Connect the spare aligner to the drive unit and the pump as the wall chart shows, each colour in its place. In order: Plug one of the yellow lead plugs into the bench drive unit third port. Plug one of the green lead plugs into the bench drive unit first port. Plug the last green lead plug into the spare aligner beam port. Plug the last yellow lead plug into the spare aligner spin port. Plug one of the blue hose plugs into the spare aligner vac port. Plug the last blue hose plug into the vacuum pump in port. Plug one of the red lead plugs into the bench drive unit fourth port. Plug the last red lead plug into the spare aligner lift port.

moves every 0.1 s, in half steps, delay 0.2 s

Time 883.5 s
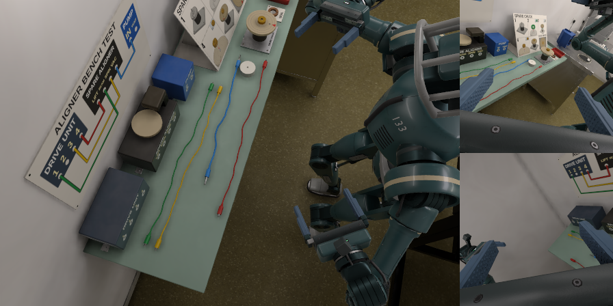C568 R552683395430513430439539569110e576737475 L555710307472526592594487532110e595768255

hold
B502498498
B507492492
B513484485
B518477478
B522472473
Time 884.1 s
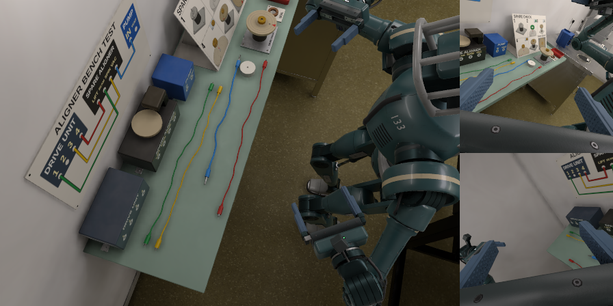C568 R551683398429513431440539570110e576737477 L553710310473526593594487531110e593768257

B525468469
B526467468
B526468469
B523472472
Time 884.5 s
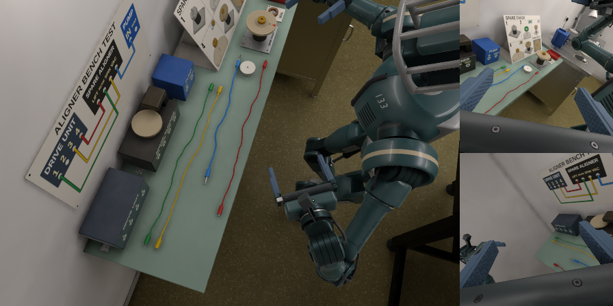C568 R545683420423513438446539575110e577737495 L540710332481526595596486523110e576768274

B518477477
B513483484
B507491492
hold
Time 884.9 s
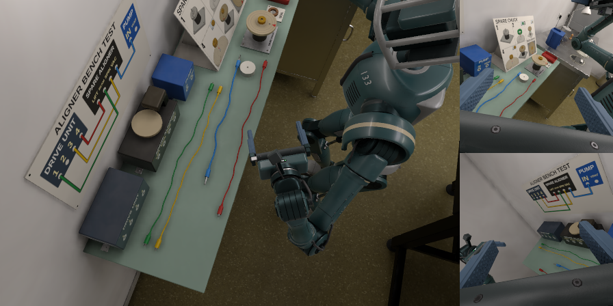C568 R542683441418513444452539579110e579737514 L529710353489526596598486515110e560768294

hold
hold
hold
hold
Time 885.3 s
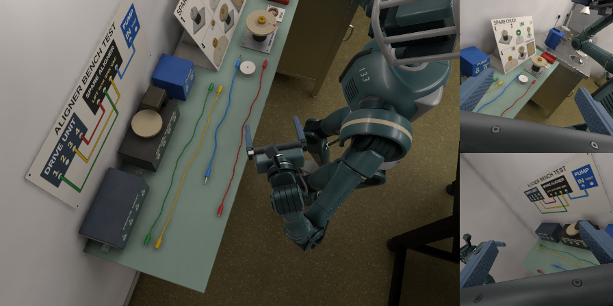C568 R542683442418513444453539579110e580737517 L528710355490526596598487514110e558767298

R500504500 L500504500
R500514500e500514500 L500514500e500514500
R500528500e500530500 L500528500e499530498
R500542500e500542500 L500542500e500542500
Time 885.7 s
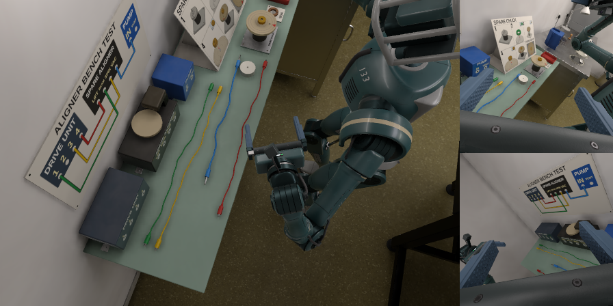C568 R542684443418513444453539579110e580737517 L528710355490526596598487514110e558768298

R500552500e503552501 L500552500e504552505
R500548500e503548501 L500550500e503548503
R500544500e501544502 L500544500e501544502
R500540500e500540500 L500540500e500540500
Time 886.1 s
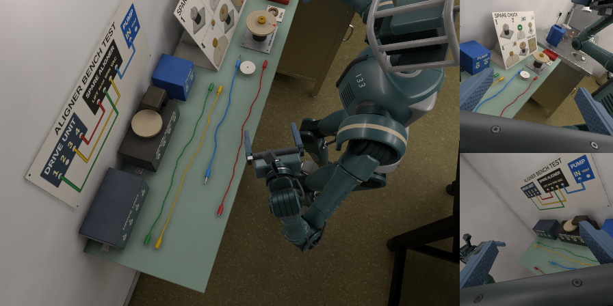C568 R542694443418513444453539579110e580746517 L528720355490526596598487514110e558776298

R498538501e500538500 L500538500e499538498
R498540501e500540500 L500540500e499540498
R500542500e500542500 L500542500e500542500
R500540500e500540500 L500540500e500540500
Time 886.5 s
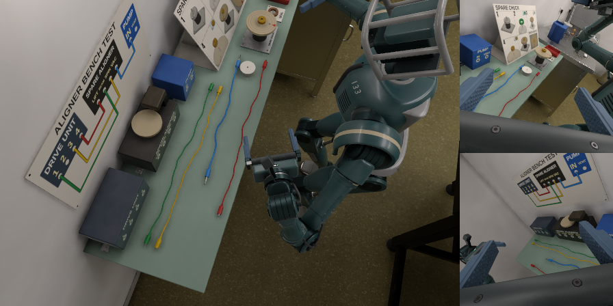C568 R541702443418513444453539579110e580755517 L528729355490526596598487514110e558786299

R500534500e497534499 L500534500e498534496
R500522500e495522498 L500520500e495522493
hold
hold
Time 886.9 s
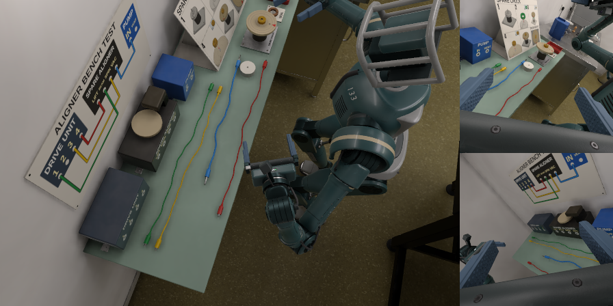C568 R541710443418513444453539579110e580763517 L528737355490526596598486514110e558794298

hold
hold
L500502500
E505498
E526490
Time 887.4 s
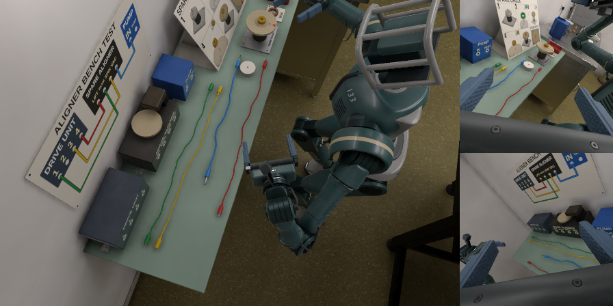C568 R541711443418513444453539579110e580764517 L528737355490526596598486514110e557795298

E554479
E576471
E579470
E560477
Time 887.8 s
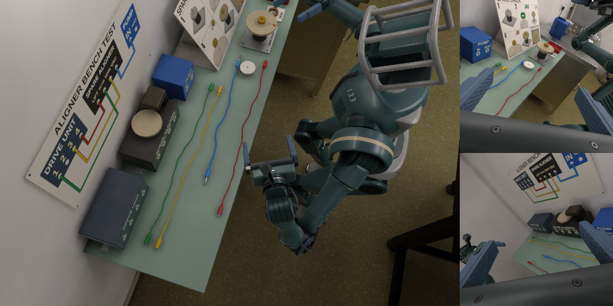C568 R541711443418513444453539579110e580764517 L528737355490526596598487514110e558795298

hold
hold
hold
hold
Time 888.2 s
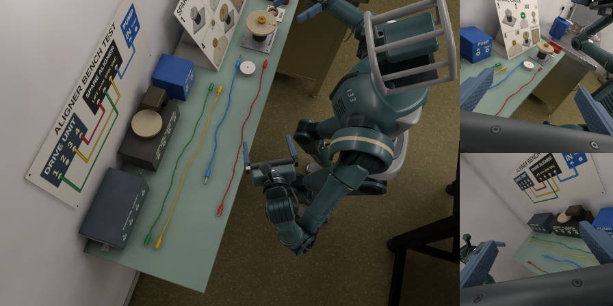C568 R541711443418513444453539579110e580764517 L528737355490526596598487514110e558795298

hold
hold
L490506496498492500460
L478514492496482500460
L468522486496474500460
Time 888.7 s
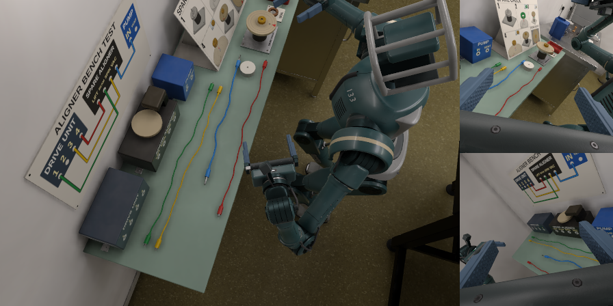C568 R541711443418513444453539579110e580764517 L528737355489526596598487515110e558795298

L460526482494468500460
L456530482494462500460
L456530480494462500460
L456528480492462500460
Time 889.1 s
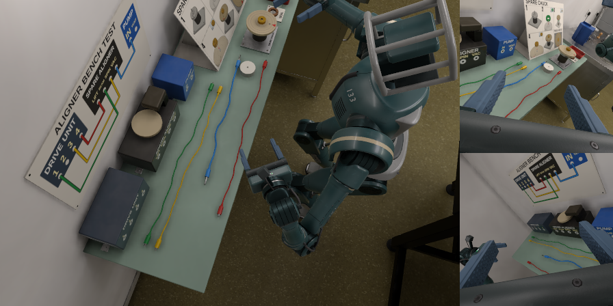C568 R541711443418513444453539579110e580764517 L520742352469530590593488536075e561798297

L456528480492462498467
L458530478494462498500
L458530478494462498500
L458528478494462496500
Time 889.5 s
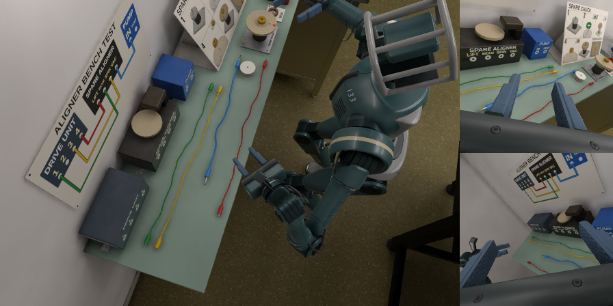C568 R541711443418513444453539579110e580764517 L511748348445534576579490561039e565801297

L458528478494464496500
L460530476494464496500
L460530476494462496500
L460528476494462496500
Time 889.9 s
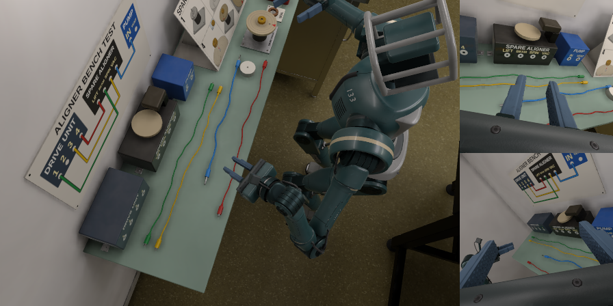C568 R541711443418513444453539579110e580764517 L501755343427538557559491580029e569803296

L462528476494462496500
L462528476496462494500
L462528476496464494500
L464528476496464494500
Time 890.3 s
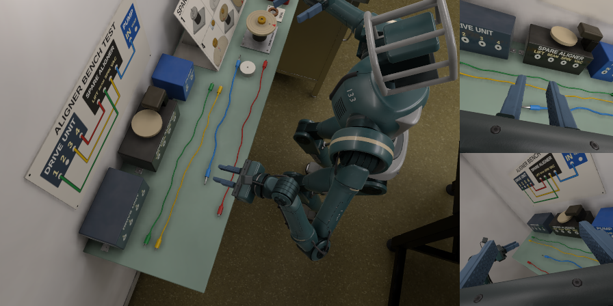C568 R541711443418513444453539579110e580764517 L493761338416543533533493594029e571802294

L464530476496462494500
L464530476498462494500e480482498
L464528476498462494500e474482502
L466528478498464494500
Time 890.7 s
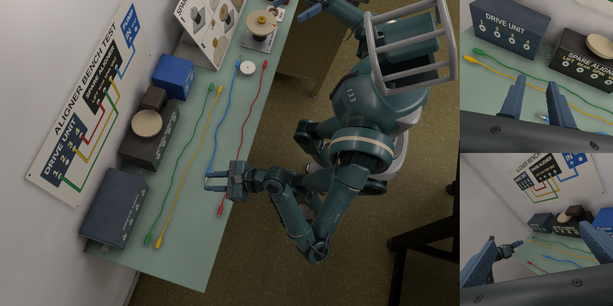C568 R541711443418513444453539579110e580764517 L484767333412547507506495600029e569798292

L466528480498464494500
L466528480500464492500e464466500
L466528480500464492500e464456498
L468530478500464494500e464462504
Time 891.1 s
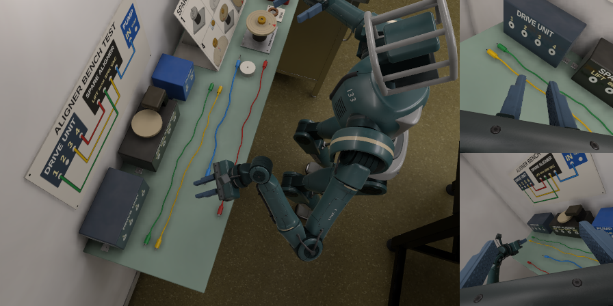C568 R541711443418513444453539579110e580764517 L477773328416551483477496597029e563794293

L468530480500464494500e460474516
L468530482502464492500e456482524
L468528482502464494500e456484530
L468528482502464494500e458484530
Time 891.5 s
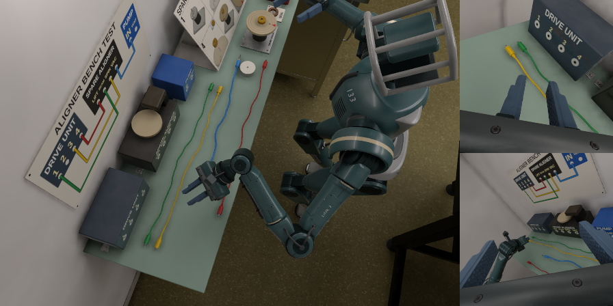C568 R541711443418513444453539579110e580764517 L469780322427556460451497587029e555786294

L470528482502464494500e458486534
L470528482502464494500e460484534
L468532480502464494500e462482534
L466540472502468496500e470486530
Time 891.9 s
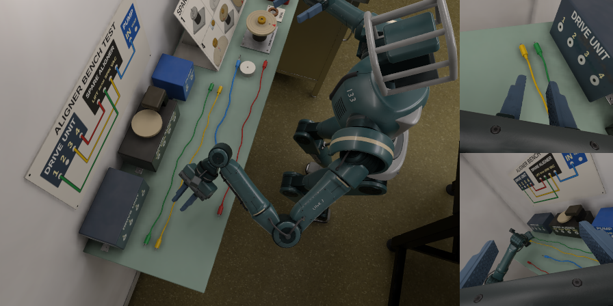C568 R541711443418513444453539579110e580764517 L463786318443560443428499570029e545783301

L464550464502472496500e478490524
L468550464502484498500e488488510
L478540470502494500500e498492498
L490522482e504496494
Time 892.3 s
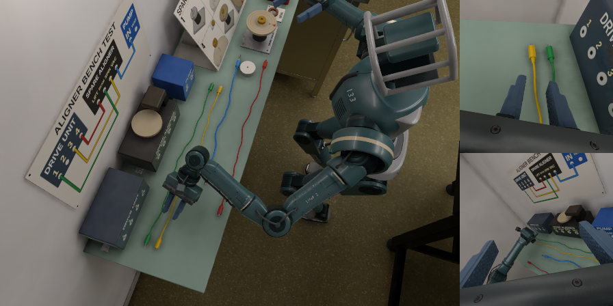C568 R541711443418513444453539579110e580764517 L455795311460562433414500551029e538780308

hold
hold
hold
L492504480e500488492
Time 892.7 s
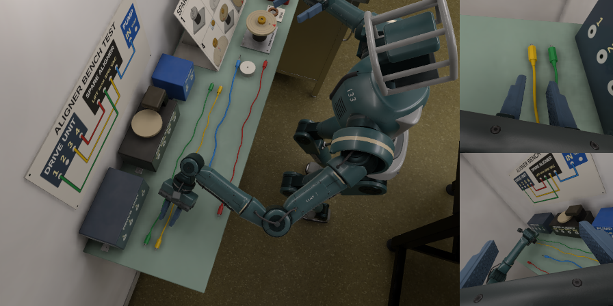C568 R541711443418513444453539579110e580764517 L453799308461563433413500550029e538778308

L482506458e500480488
L478506444500498500500e502474486
L476508442e502472488
L480514446e498478492
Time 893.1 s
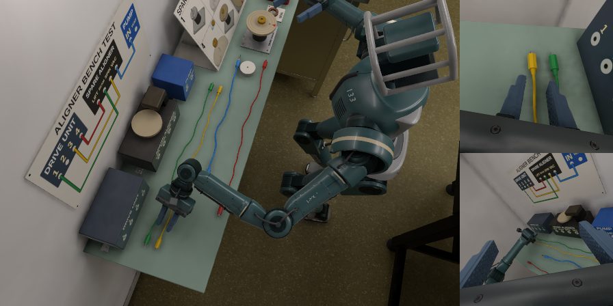C568 R541711443418513444453539579110e580764517 L451800302461563433413500550029e538776306

L484522458500500500500e500490496
L490528474e498506502
L494526488500500500500e498508504
L498518496
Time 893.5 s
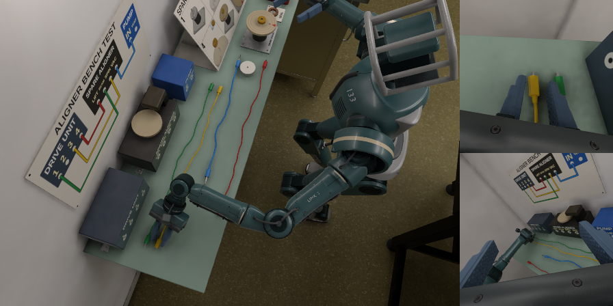C568 R541711443418513444453539579110e580764517 L447804291462563432413500549029e538772305

hold
L500504500500500500471
hold
hold
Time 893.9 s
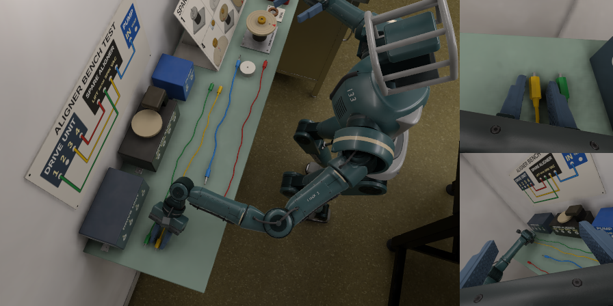C568 R542711443418513444453539579110e580764517 L447806290462563432413500549029e538773305

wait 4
L502504498
hold
hold
L504482502
L506456508500502498500
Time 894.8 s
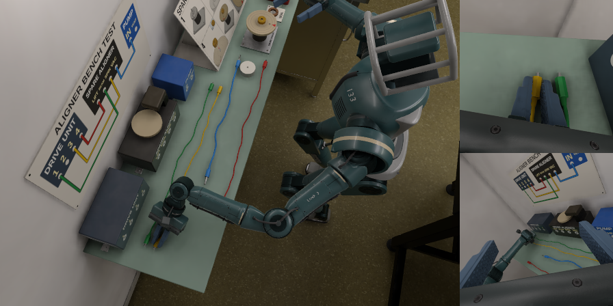C568 R541711443418513444453539579110e580764517 L446806291461563432413499549013e538773305

L504434518500510500500
L504434522500520500500
L500456522500530500500
L496482518500536500500
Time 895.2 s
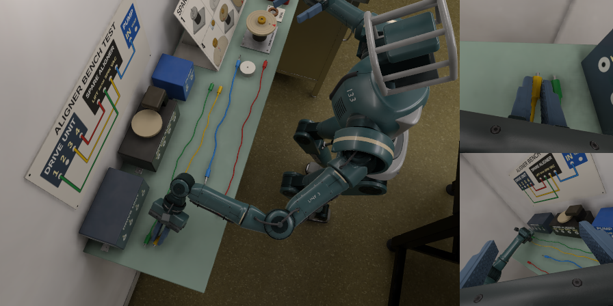C568 R541711443418513444453539579110e580764517 L447798292460563433414500552013e539770304

L494498518500536500500
L496500518502536500500
L496498518502538500500
L496496518500538500500
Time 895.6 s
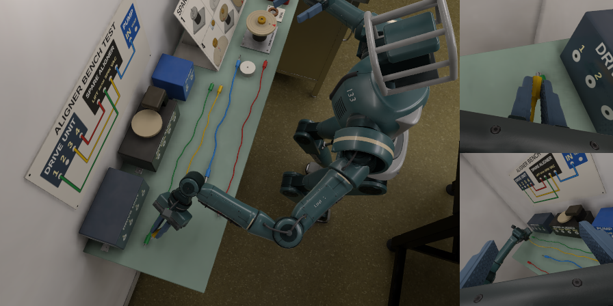C568 R541711443418513444453539579110e580764517 L447793297445563445430500571013e544768297

L496498520500538500500
L498500520500538500500
L498498520500536500500
L498498520500536500500
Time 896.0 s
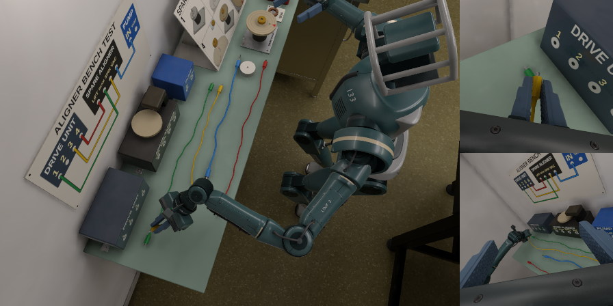C568 R541711443418513444453539579110e580764517 L446792301432563463452500588013e551766291

L498498520502538500500
L500498520502538500500
L500498518500536500500
L500500520500536500500
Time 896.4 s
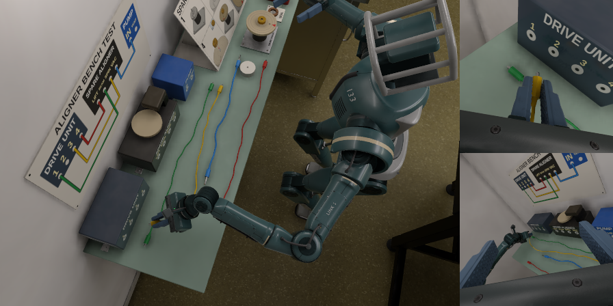C568 R541711443418513444453539579110e580764517 L445792305424563483479500598013e556765287

L502498520500538500500
L502498520500538500500
L496504520500536498500
L490512522500534498500
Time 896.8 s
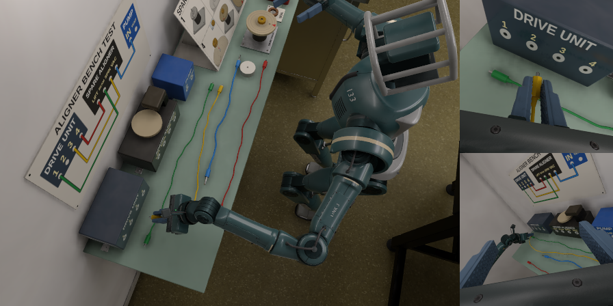C568 R541711443418513444453539579110e580764517 L445791310422563505506500600013e559763285

L480520522500522500500
L472526516500512502500
L480520510
hold
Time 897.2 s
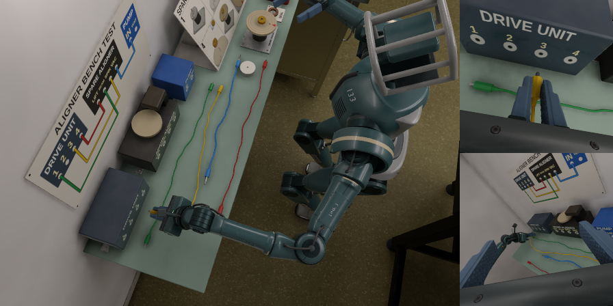C568 R541711443418513444453539579110e580764517 L443793314426563522529500596013e556765287

hold
hold
hold
hold
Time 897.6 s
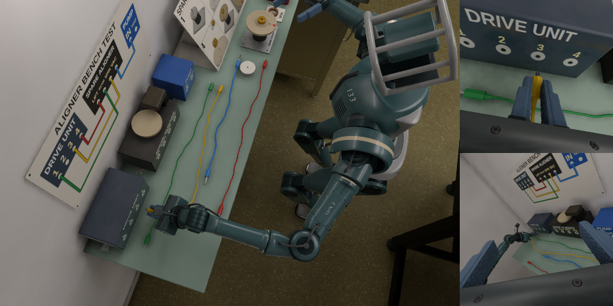C568 R541711443418513444453539579110e580764517 L441796315426563524531500595013e554766288

L500500498
hold
L500500498
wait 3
L498498500
L494498502
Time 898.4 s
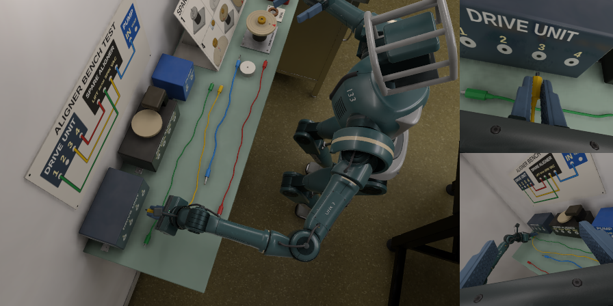C568 R541711443418513444453539579110e580764517 L441796315426563524531500595013e554766288

L490498502500498498500
L488498502
L488496502500498500500
L488496502500498502500
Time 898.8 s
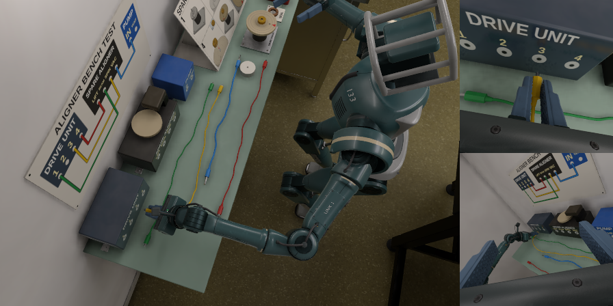C568 R541711443418513444453539579110e580764517 L439796315426563523530500595013e553767289

L488496502
L488498502500498500500
L490498502
L490498504
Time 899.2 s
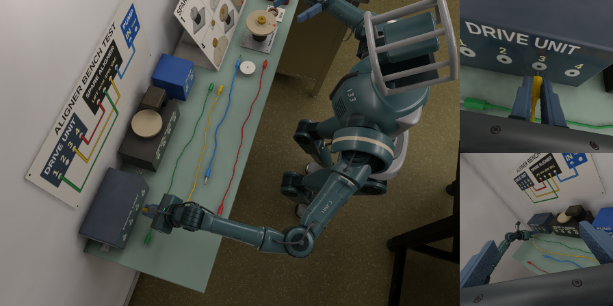C568 R541711443418513444453539579110e580764517 L436795316425563522529500596013e551767291

L490498502
L488500504
L488500504
L486496502
